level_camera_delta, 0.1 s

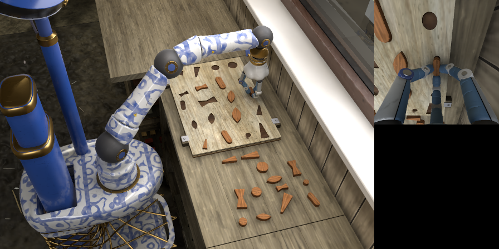R 244 1104 1146, -1 100 0, 96 1 -28, 14, tips 0 -15 147, 12 7 147, -15 8 147. Base. Camera 1943, 0 75 66, 100 0 0

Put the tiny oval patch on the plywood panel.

R501506500500500500486t500507497i491491494m503499499 B500500500
